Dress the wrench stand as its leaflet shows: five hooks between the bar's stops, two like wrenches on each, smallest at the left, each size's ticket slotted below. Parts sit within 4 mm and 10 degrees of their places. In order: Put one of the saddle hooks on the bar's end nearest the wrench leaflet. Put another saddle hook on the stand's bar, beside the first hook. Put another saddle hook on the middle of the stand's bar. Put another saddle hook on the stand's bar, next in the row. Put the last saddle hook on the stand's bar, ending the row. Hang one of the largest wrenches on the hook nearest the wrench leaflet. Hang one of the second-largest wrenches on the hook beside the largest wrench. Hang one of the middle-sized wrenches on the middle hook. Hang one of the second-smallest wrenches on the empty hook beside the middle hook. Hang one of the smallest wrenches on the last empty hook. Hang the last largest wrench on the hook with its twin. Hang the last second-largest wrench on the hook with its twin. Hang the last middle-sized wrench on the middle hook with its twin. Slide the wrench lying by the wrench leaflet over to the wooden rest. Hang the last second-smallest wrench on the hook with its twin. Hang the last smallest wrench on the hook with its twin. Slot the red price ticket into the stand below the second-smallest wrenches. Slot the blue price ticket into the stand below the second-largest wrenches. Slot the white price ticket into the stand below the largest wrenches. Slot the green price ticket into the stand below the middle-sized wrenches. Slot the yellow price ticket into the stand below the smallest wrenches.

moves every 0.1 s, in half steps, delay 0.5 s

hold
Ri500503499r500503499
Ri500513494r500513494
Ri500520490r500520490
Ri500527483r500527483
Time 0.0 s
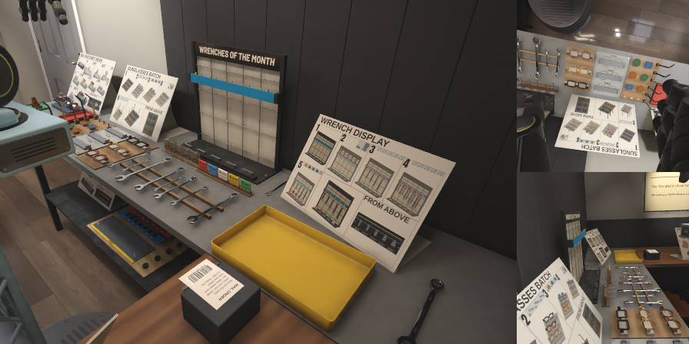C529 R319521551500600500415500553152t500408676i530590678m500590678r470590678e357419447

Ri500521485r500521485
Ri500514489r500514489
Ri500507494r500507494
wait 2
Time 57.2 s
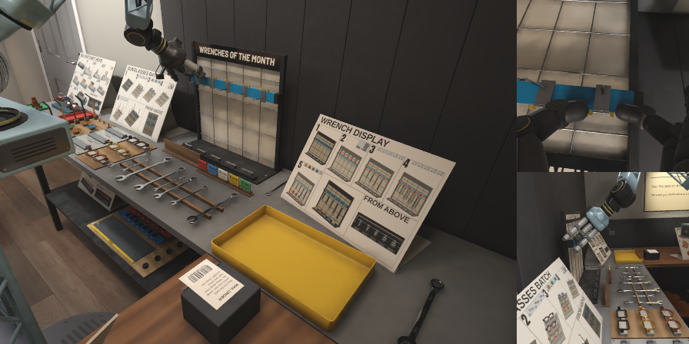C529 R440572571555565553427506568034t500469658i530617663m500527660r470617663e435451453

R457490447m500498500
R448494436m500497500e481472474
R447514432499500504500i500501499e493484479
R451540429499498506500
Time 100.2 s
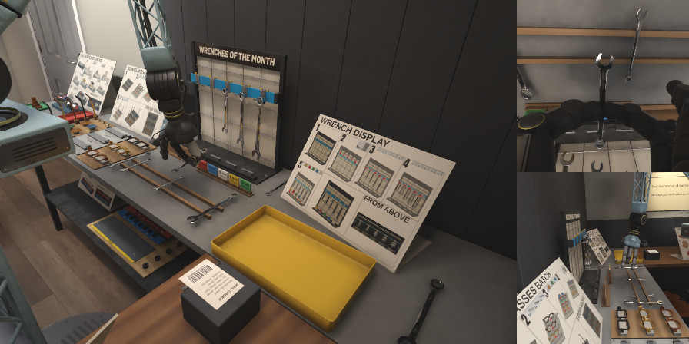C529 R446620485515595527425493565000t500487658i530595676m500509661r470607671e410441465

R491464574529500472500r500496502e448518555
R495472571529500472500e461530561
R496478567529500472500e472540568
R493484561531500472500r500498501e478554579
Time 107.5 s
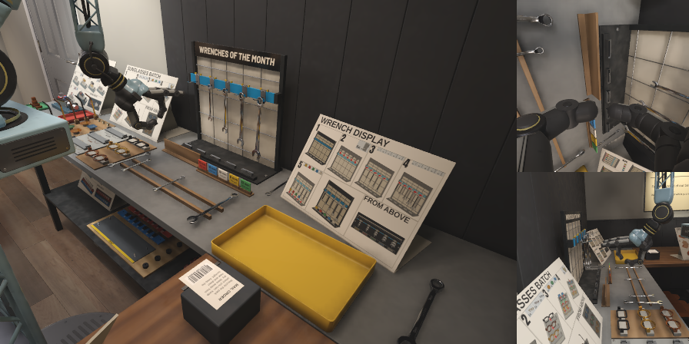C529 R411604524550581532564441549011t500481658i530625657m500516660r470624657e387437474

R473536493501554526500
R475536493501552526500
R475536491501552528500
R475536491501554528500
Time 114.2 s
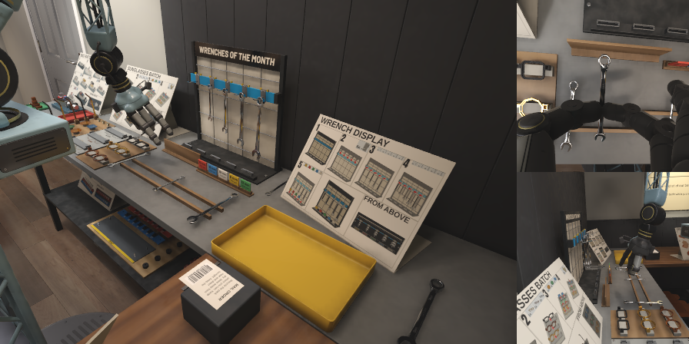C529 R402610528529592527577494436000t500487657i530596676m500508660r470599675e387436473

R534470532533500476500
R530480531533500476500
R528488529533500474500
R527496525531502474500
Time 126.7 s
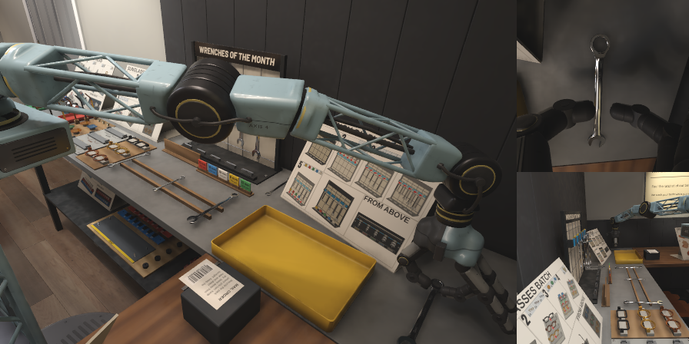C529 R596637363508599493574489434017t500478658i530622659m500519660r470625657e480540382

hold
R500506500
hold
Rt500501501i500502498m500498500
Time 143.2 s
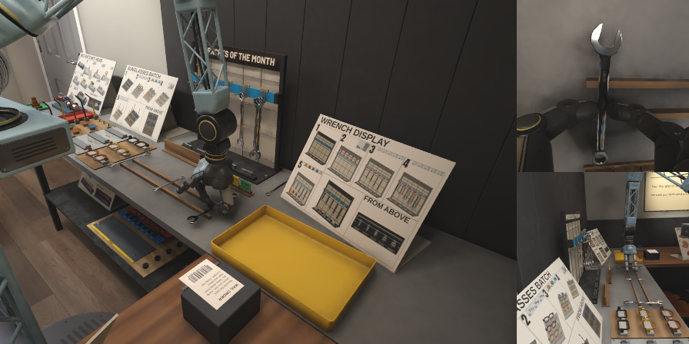C529 R470645449492599507424490564007t500483658i530625657m500514660r470625657e449464447

Rt500503499i500493506r500493505
Ri500494505r500494505
Ri500495503r500496503
Ri500499501r500497502
Ri500499500
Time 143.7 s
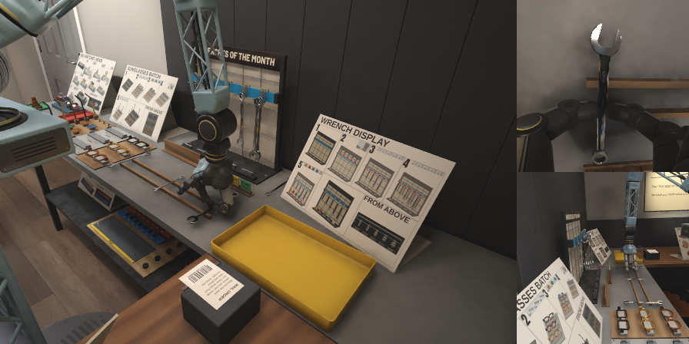C529 R470645449492599507424490564005t500484657i530620661m500512659r470620661e449463447

Re494504517
Re490506530
Re490506533
Re490508533
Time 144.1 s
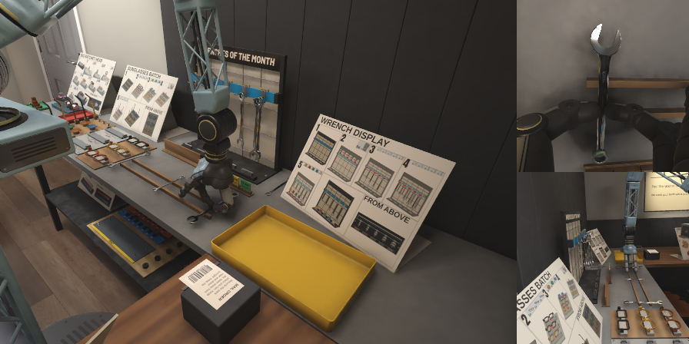C529 R470645449492599507424490564004t500484657i530612667m500512659r470613666e449463447

Re488508536
Re486510536
Ri500499501r500499501e487510538
Re485512542
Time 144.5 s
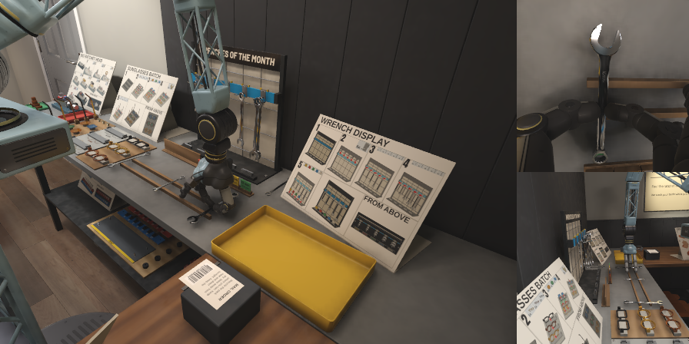C529 R470645449492599507424490564004t500485657i530611667m500512659r470612667e447464452

Re483514544
Re483516544
Re481516545
Re480518547
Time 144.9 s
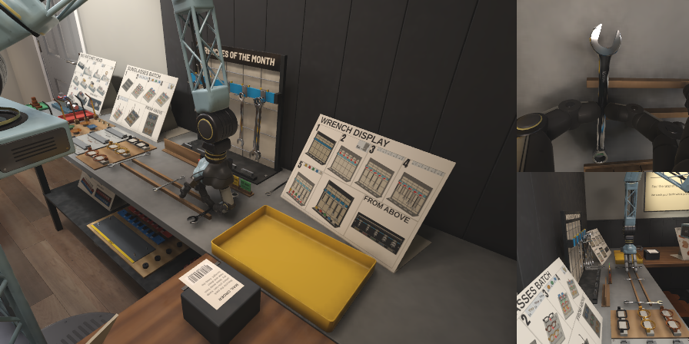C529 R470645449492599507424490564004t500485657i530612667m500512659r470612667e445465459

Re478520549
R500502500e478522549
R500484500e474504535
R500460500
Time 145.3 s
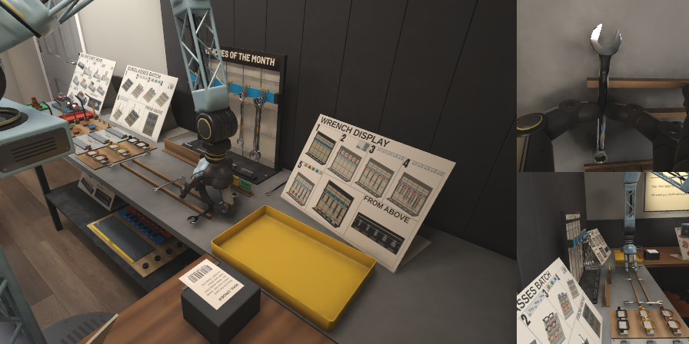C529 R470645449492599507424490564004t500485657i530611668m500512660r470611668e441468468

R499436510503500496500
R499424524509500489500i500498501m500495497r500498501
R499426542516500484500t500503499i500496502m500494497r500496502
R499434557521502477500i500495503m500493496r500495503
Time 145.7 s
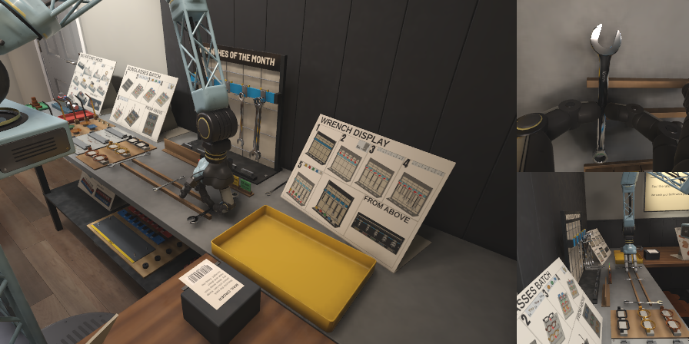C529 R470644449492599507424489564004t500485657i530611668m500512660r470611668e437471476

R500444563523502475500t500504498i500495503r500495503e472430433
R499450561523500477500t500505497i500494504m500492496r500494503e473446447
R499452559523500477500t500506497i500494504m500491496r500494503
R499450561523502477500i500493503m500491495r500494503
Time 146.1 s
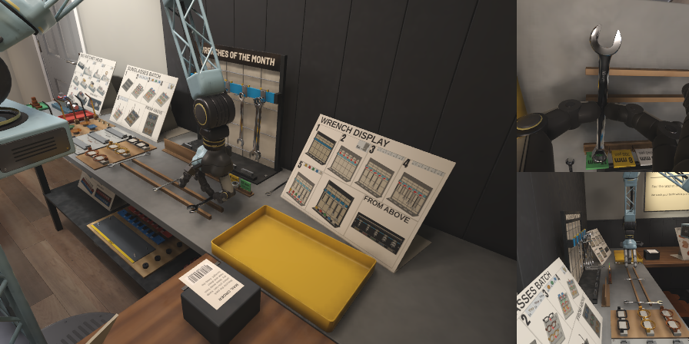C529 R471631453498599511424491564004t500485657i530609668m500512660r470609669e427457471

R500446566525502475500r500495503
R500448566527500472500i500496502r500495502
R502454566529500472500
R502460562529500472500
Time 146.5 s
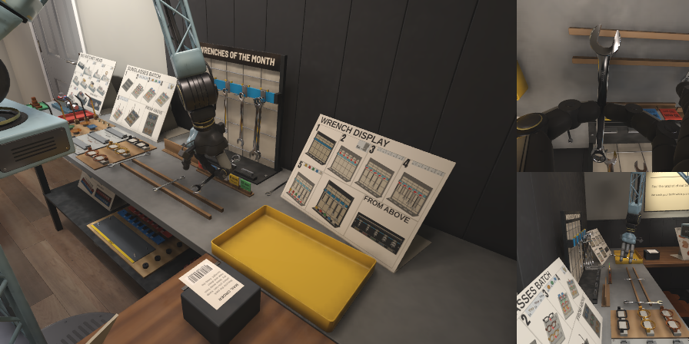C529 R471619465514595526423494564003t500484658i530603672m500511659r470603672e420445462

R503464560529502472500
R503470556529502472500
R503478554531500472500
R502486550531500472500
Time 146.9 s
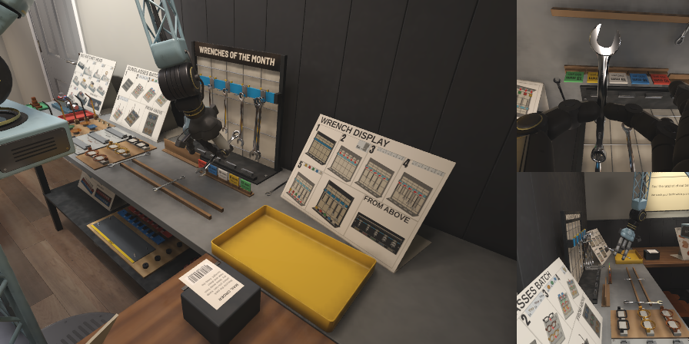C529 R472608479531585542423497564003t500484658i530597675m500511660r470596675e411442466

R504492548531500472500t500507496i500499500r500499501
R503496544531500472500
R503502542531498474500
R505506540533498474500e558594549
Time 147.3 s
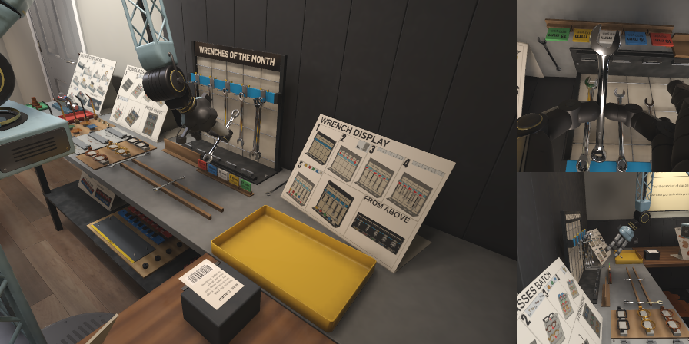C529 R473601492547568557423499564003t500484658i530596676m500511660r470595675e409446474

R505508540533500474500e561598541
R505508540533500474500
R505506540531498476500
R509506541526498479500
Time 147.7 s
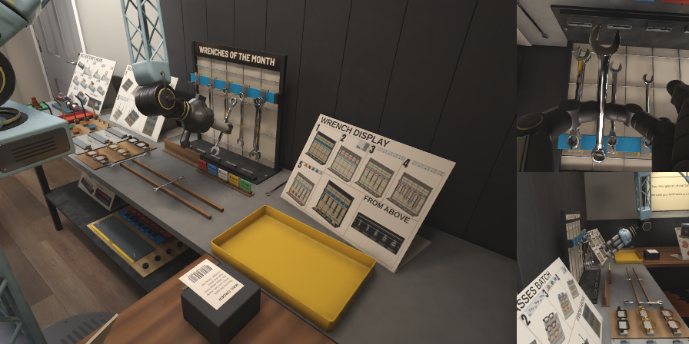C529 R474598502558545568424501565003t500485658i530595676m500511660r470594676e414460486

R515506540520498485500
R511504527511500493500
hold
hold
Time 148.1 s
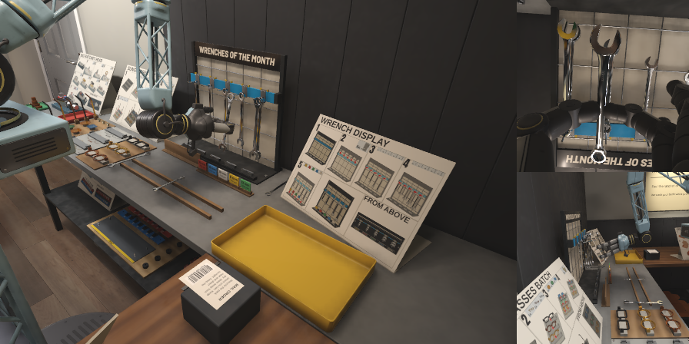C529 R476599510564518575424501565002t500485658i530595676m500511659r470594676e425478494

hold
Ri500507497m500491496r500506497
Rt500505497m500493497r500507497
Ri500507496r500507497
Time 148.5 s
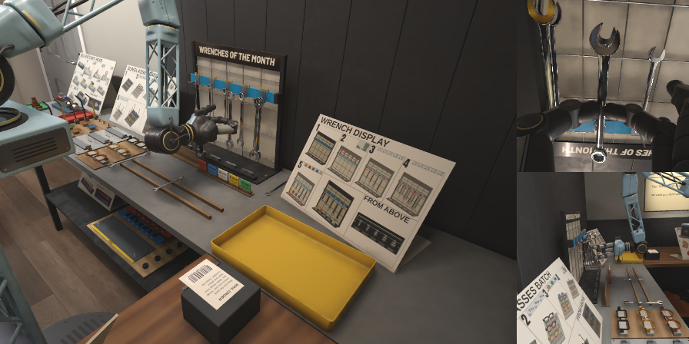C529 R478599517565504576424500565003t500485658i530595676m500511660r470594676e427485497

Ri500507496r500507496
Ri500507496r500507496
Ri500507496r500507496
Rt500504498i500507496r500507496
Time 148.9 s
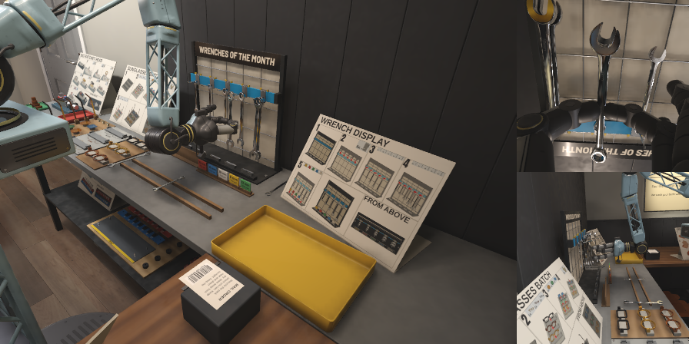C529 R478599517565504576424500565003t500485658i530598675m500511660r470597675e427486497

Ri500506496r500507496
hold
hold
R512502515502502500500
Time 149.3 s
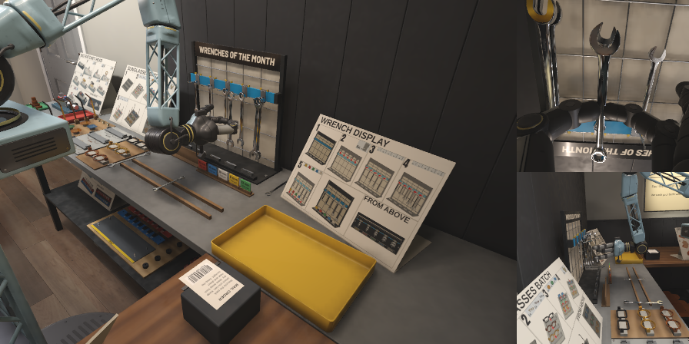C529 R478599517565504576424500565003t500485658i530607670m500511660r470606671e427486497

R524504527504502500500
R528506535504502500500
R526508531
R517510520
